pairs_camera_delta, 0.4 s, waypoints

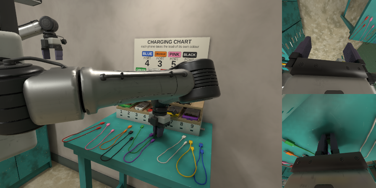R 85 193 754, -3 97 24, 71 19 -67, 11. L -501 -207 868, -3 97 25, 90 13 -41, 94. Base. Camera 383, 3 -97 -24

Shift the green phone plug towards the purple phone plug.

R: position x=-30 y=-2 z=+7 rotation rx=+0.4 ry=-11.6 rz=-3.0 grip=-11 | L: position x=+0 y=+0 z=+0 | base forward=+0 left=+0 turn_left=+0.0
